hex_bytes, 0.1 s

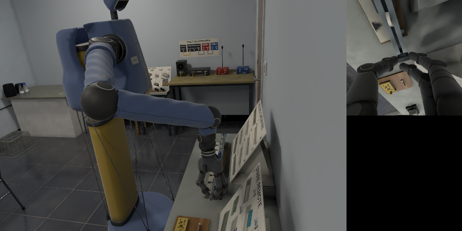R 99 735 890, 3 98 -19, 81 -14 -57, 12, tips 0 -26 177, 15 19 179, -15 -2 174. Base. Camera 798, -4 37 93, 99 10 0

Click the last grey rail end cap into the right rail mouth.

800800800800800800FFF800800800800800800800800800800800800
